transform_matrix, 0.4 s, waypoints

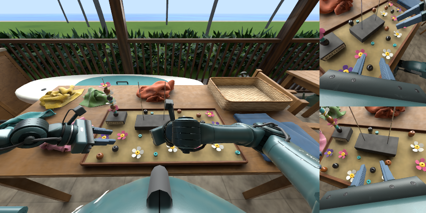R 377 -2 118, 58 28 -76, 43 -90 0, 41. L 354 198 110, 38 -63 -68, -86 -52 0, 41. Base. Head 0 41. Camera 113 0 483, 75 0 -66, 0 -100 0
right matrix: 0.687 0.435 0.582 0.377 0.332 -0.901 0.280 -0.002 0.646 0.001 -0.763 0.118; gripper: 0.041
left matrix: 0.354 -0.857 0.375 0.354 -0.581 -0.516 -0.629 0.198 0.733 0.005 -0.681 0.110; gripper: 0.041
base: 0.000 0.000 0.000
head: -0.002 0.721

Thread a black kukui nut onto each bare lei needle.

right matrix: 0.687 0.435 0.582 0.375 0.332 -0.901 0.281 0.015 0.646 0.001 -0.763 0.066
left matrix: 0.353 -0.858 0.372 0.350 -0.584 -0.513 -0.630 0.201 0.731 0.005 -0.682 0.065
